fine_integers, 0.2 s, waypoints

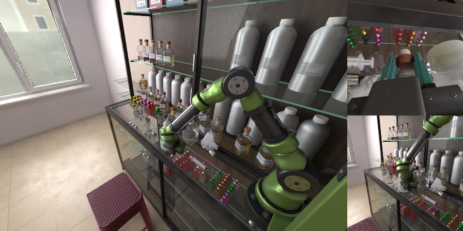R 418 55 30, 17 -47 -87, 94 34 0, 32. Camera 46 439 570, 62 -58 -52, -68 -73 0
41828,5508,2954,15386,21984,-4118,3236

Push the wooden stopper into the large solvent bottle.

41759,5434,3854,15404,21970,-4120,2265
